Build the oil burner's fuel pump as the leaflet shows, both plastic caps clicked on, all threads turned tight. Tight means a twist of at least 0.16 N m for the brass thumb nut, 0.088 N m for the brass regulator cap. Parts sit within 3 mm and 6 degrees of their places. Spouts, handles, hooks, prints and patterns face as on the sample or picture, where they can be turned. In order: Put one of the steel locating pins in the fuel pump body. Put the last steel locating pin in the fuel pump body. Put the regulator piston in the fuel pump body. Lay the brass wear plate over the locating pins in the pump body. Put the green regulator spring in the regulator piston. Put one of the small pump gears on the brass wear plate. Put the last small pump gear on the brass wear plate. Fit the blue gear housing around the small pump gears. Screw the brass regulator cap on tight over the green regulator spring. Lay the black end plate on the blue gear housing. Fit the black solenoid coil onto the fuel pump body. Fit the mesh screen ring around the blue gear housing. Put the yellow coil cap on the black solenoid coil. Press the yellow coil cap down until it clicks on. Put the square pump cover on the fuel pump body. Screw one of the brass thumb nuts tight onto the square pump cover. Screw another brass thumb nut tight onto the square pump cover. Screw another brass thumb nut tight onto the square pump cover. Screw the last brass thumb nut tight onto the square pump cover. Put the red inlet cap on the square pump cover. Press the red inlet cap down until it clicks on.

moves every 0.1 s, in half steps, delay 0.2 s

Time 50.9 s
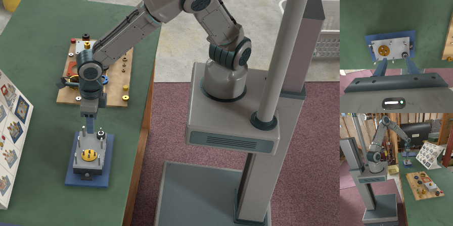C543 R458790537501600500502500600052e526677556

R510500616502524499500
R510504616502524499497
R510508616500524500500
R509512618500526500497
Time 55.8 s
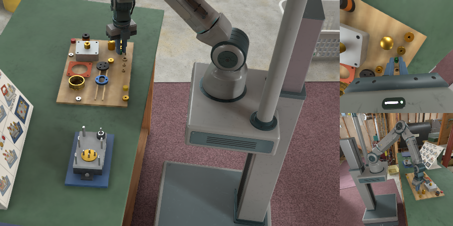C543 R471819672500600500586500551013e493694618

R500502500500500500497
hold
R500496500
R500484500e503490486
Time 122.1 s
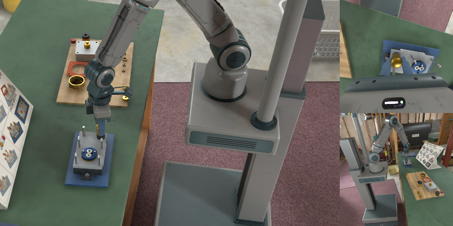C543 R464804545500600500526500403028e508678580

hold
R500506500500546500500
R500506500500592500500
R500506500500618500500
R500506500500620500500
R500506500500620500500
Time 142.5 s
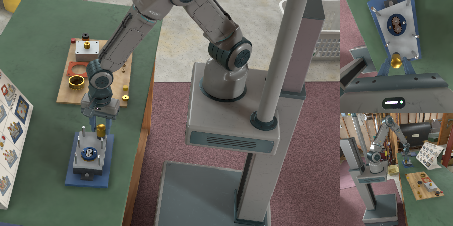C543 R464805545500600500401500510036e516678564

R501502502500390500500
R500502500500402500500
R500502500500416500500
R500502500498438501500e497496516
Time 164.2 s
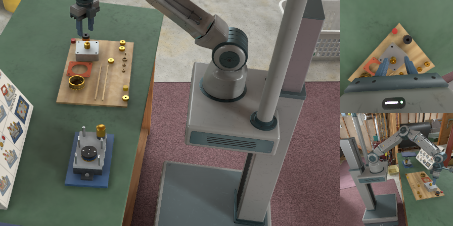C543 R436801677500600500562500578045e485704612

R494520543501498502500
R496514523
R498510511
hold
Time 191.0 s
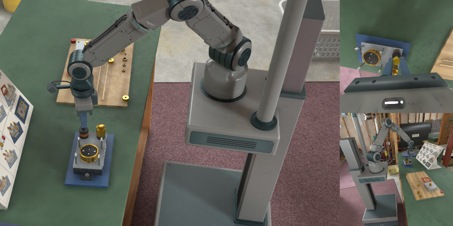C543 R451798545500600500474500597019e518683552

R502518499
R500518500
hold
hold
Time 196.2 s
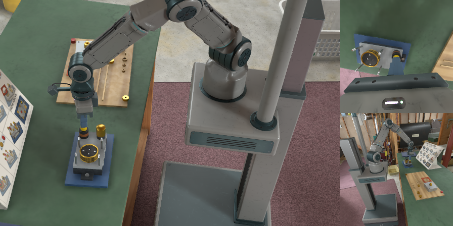C543 R451800546500600500474500597000e517684552

hold
hold
hold
R500508500
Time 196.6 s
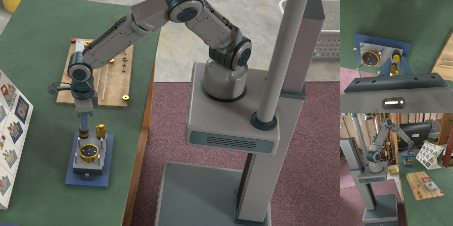C543 R451799546500600500474500597028e518684551

R500514500
R500516500
R500514500
R500510500
R500508500
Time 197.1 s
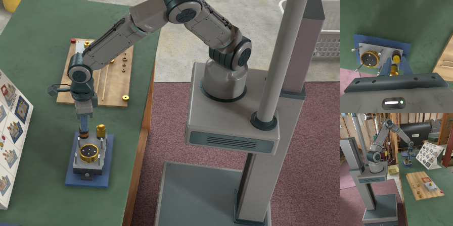C543 R451801545500600500474500597028e517685551

hold
hold
R501502502500500500497
hold
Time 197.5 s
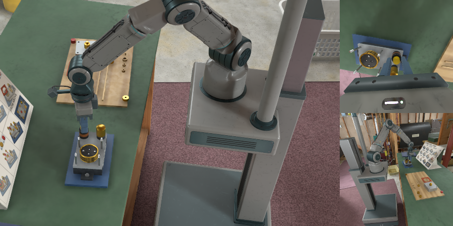C543 R451802545500600500474500597028e516685550

hold
R500502500
R500502500500500500497
hold
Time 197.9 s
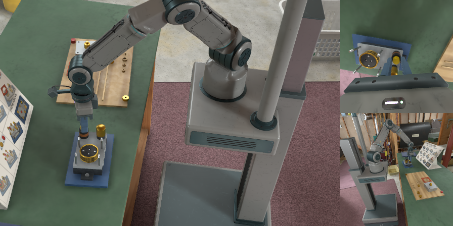C543 R451802546500600500474500597025e516685551

R500502500500500500497
hold
R500502500500500500497
hold
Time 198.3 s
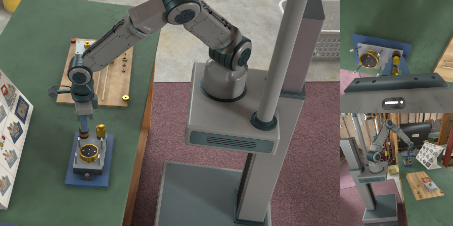C543 R451802546500600500474500597019e516685551

hold
R500500500
R500498500
R500496500
hold
hold
R500496500500500500507
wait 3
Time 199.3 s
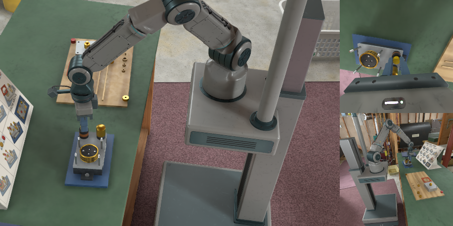C543 R451802546500600501474499597024e517685551

R500498500
R501486502
R498476511500494500500
R494474532500486500500
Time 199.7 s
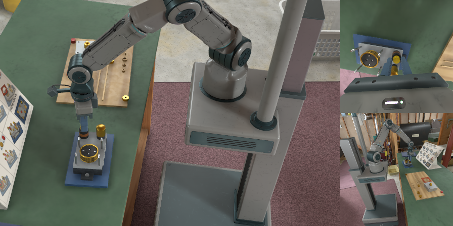C543 R451800545500600501474499597026e517685551

R491480557500476500540
R485488582500468500540
R483496595500462500540
R482500602501462502535
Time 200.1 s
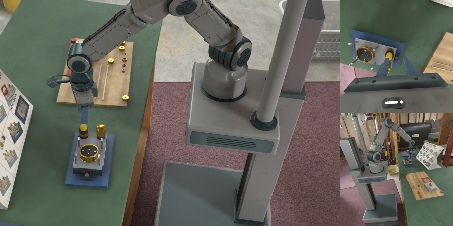C543 R449795553500600501463499593056e517681555

R482504602501462502500
R482506602500462500500e477496553
R482508602500460500500e476500551
R481510600500460500500
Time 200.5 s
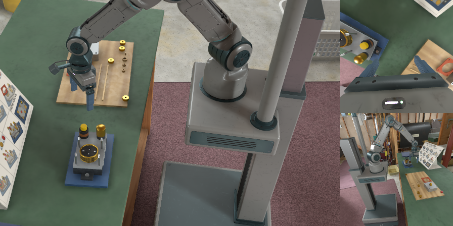C543 R446795574499600501439499579101e513679567

R481512600501460502500
R481512600501462502500
R481514600501462502500
R481514600500462500500
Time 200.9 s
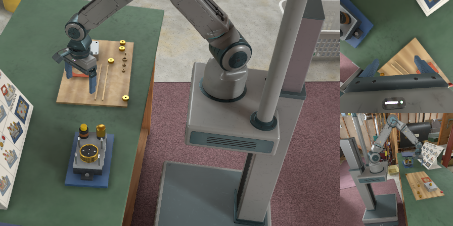C543 R442797594499600500420499559101e507680578

R481516600500460500500
R481518600501460502500
R483520600501462502500e477518559
R483522600501462502500e477524559
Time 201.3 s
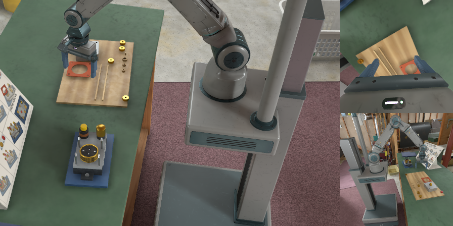C543 R438799615499600500406499535101e501682592

R483524589500464500500
R486524578500468500500
R489522557501476502500
R495520538501484502500
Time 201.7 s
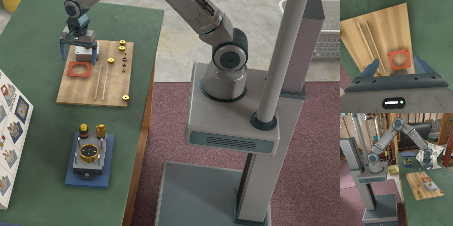C543 R435804634499600499401499510101e496687604

R496516518500490500500
R498510507
R499506503
hold
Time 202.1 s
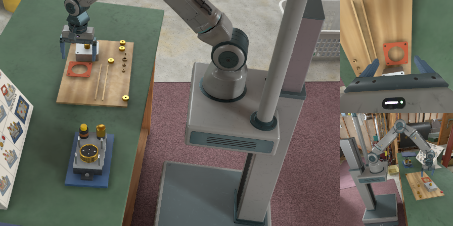C543 R433807641499600499400499499101e494691611

hold
hold
R501514502502500499500
R501530502
R501550502504500499500
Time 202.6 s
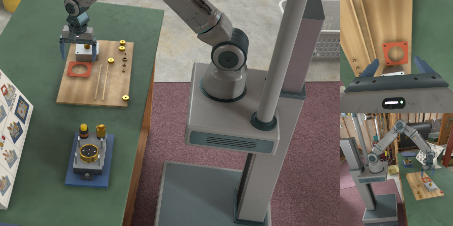C543 R433807641499600499400499499101e493691612

R501558502
R503552501
R501536502500502500500
R500520500
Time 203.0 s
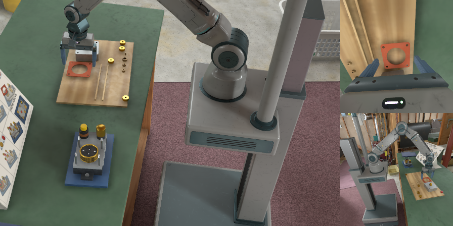C543 R434816641500600501400500499101e490696612

R499510498
R500506500
hold
hold
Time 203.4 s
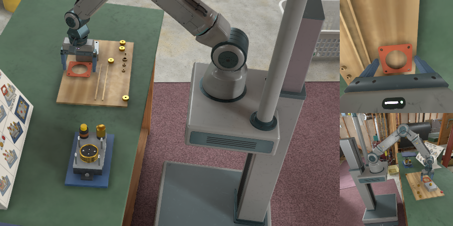C543 R434820642500600501400500500101e488699613

hold
R500502500500500500486
hold
hold
hold
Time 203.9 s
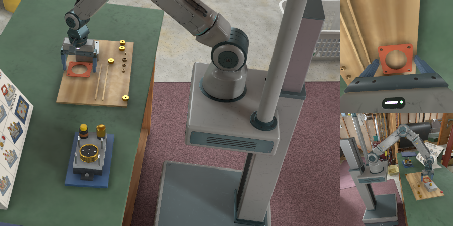C543 R434821642500600501400500500098e488699613

R500500500
R500488500
R500474500
R502458499
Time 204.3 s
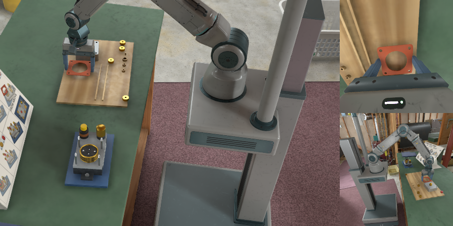C543 R434821642500600501400500500087e488699613

R502450493e521468482
R505454473
R511464447
R518472419
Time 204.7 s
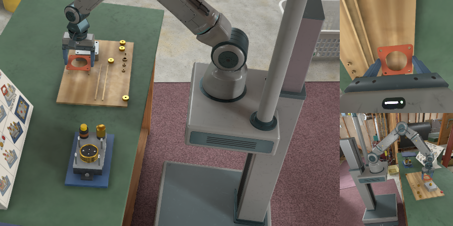C543 R434813641500600501400500500087e491694611

R521472401
R523474392
R522476390499500498500
R522480390e533470439
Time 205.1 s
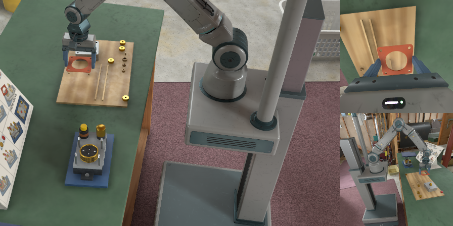C543 R437806627499600501400499500087e496687602

R524480389e533474439
R524482389e535476443
R524482389e537478448
R524484389e535482451
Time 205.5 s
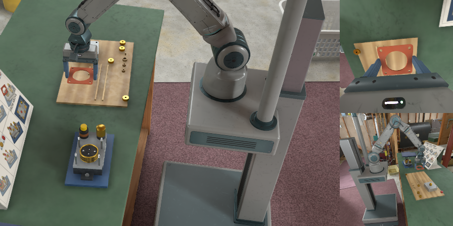C543 R441801604500600501400500500087e503681590

R523484387e534484452
R524486389e532488452
R524486389e530490455
R524488389e529494456
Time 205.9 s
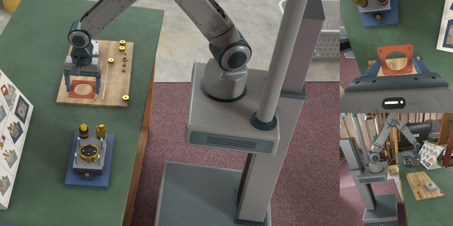C543 R446797582500600501400500500087e509678580

R521490388e527498456
R523492387e524502455
R523494387e522504456
R524498389e518506455
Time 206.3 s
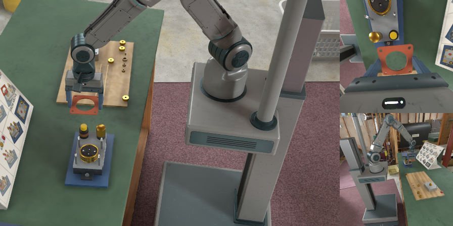C543 R451794559500600501400500500087e515677570

R523504392e513512455
R519510406e510514458
R516514426e507516466
R510518452497500499500e500512477
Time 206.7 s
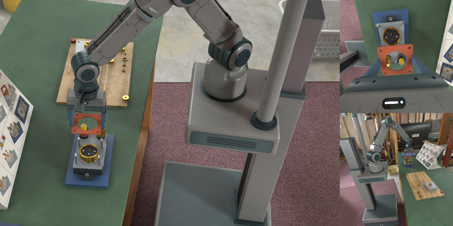C543 R455793536500600501400500500087e518679560

R505520473
R500516489
R501510496
hold
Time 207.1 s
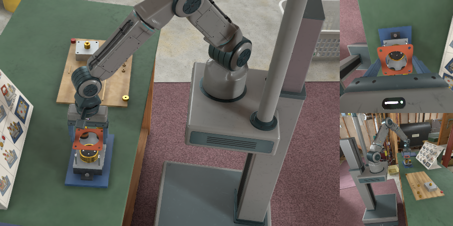C543 R457796525500600501400500500087e518682554

R500504500
hold
hold
hold
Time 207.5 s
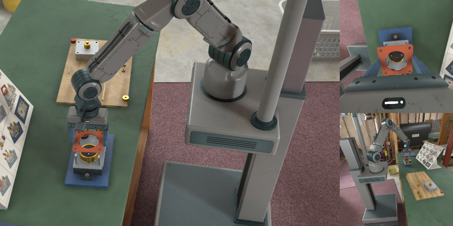C543 R457797524500600500400500500087e518682554

R501512502503500501500
R498520501503500503500
R498524501
R500520500
R500516500
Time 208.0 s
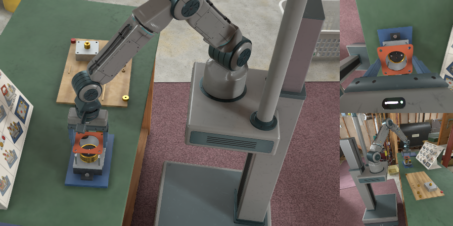C543 R457799524499600502400499500087e517683553

R500518500
R500530500
R501540502499500498500
R500540500
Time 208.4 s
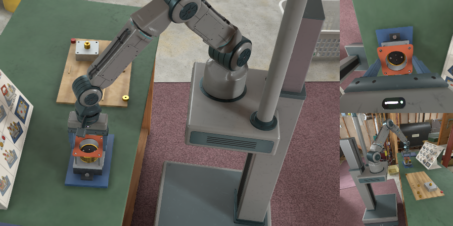C543 R457803524499600502400499500087e516685552

R498530501497500499500
R500520500
R500510500498500501509
hold
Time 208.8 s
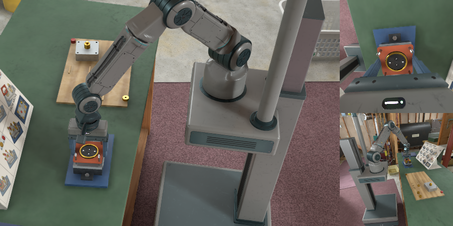C543 R457810524500600501400500500087e512688550

R500502500
hold
hold
hold
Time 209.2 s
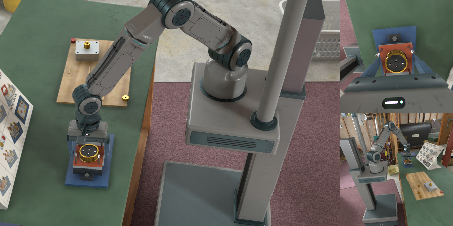C543 R457811524500600500400500500096e512689550

R500490500
R500474500
R500450500
R501436504500502500500
R500442517500506500500
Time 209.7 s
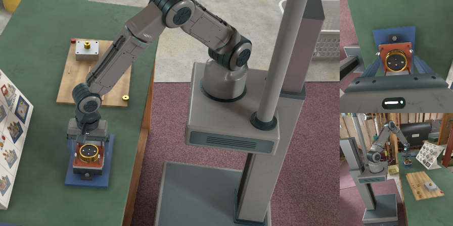C543 R457808524500600500400500500096e513688551

R496458536502512499506e523472522
R490472567502522499500e515474529
R487478592500528500500e510474539
R483484612500532500500e504474547
